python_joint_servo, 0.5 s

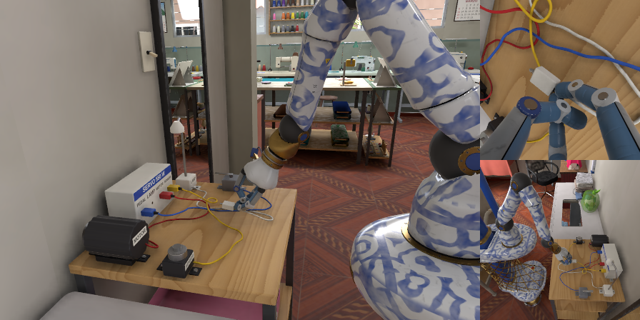R joints 7 29 -22 132 114 27 46, 497 -146 50, 55 2 -83, -83 0 -55, 8, tips 0 21 116, 7 -1 143, -7 -1 143. Torso joints 527. Base. Camera 298 601 448, 24 -91 -33, -97 -24 -3
arm.servo_j([0.116, 0.509, -0.390, 2.308, 1.998, 0.467, 0.811])
arm.gripper.move(0.008)
arm.move_thumb(0.000, 0.021, 0.116)
arm.move_index(0.007, -0.001, 0.143)
arm.move_middle(-0.007, -0.001, 0.143)
torso.move(0.527)
base.move(0.000, 0.000, 0.000)

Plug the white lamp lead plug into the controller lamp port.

arm.servo_j([0.126, 0.454, -0.363, 2.296, 1.886, 0.416, 0.927])
arm.gripper.move(0.012)
arm.move_index(-0.010, -0.003, 0.133)
arm.move_middle(0.010, -0.003, 0.133)
